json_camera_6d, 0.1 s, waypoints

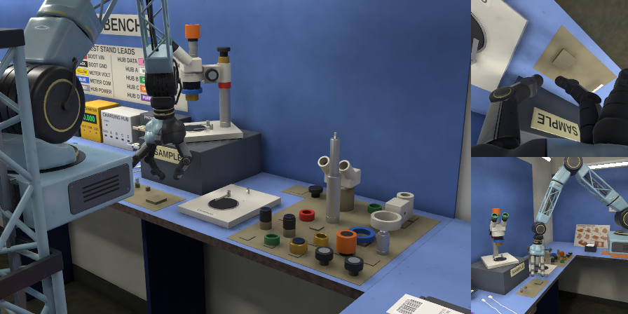R -196 47 1649, 2 92 39, -99 -3 13, 22, tips 0 -24 175, 30 125 157, 0 21 178, -30 124 157. Base. Camera 599, -2 -96 -29
{"arm": {"position": [-0.196, 0.047, 1.649], "rotation": [-0.135, 0.385, -0.913, -0.991, -0.031, 0.134], "gripper": 0.022, "thumb": [0.000, -0.024, 0.175], "index": [0.030, 0.125, 0.157], "middle": [0.000, 0.021, 0.178], "ring": [-0.030, 0.124, 0.157]}, "base": [0.000, 0.000, 0.000]}

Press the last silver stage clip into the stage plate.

{"arm": {"position": [-0.246, 0.037, 1.687], "rotation": [-0.130, 0.373, -0.919, -0.991, -0.013, 0.135], "gripper": 0.022, "thumb": [0.000, -0.024, 0.175], "index": [0.030, 0.124, 0.157], "middle": [0.000, 0.021, 0.178], "ring": [-0.030, 0.124, 0.158]}, "base": [0.000, 0.000, 0.001]}
